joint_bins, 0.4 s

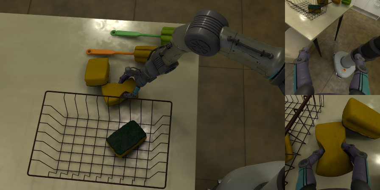R joints 123 62 -30 85 -57 32 114, 266 -548 40, 63 -32 -71, -46 -89 0, 33, tips 0 -20 96, 8 22 97, -8 25 97. L joints 131 16 12 107 42 -49 -47, 298 56 171, -20 -77 -61, -97 22 4, 83, tips 0 50 96, 8 -49 97, -8 -49 97. Torso joints 292. Camera 577 -69 1176, -27 -34 -90, -76 65 -1

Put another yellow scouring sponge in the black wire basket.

179 88 70 175 156 131 140 38 128 120 133 128 131 130 128 132 130 128 128 128 128 128 128 128 255 128 128 128 128 128 128 128 128 128 128
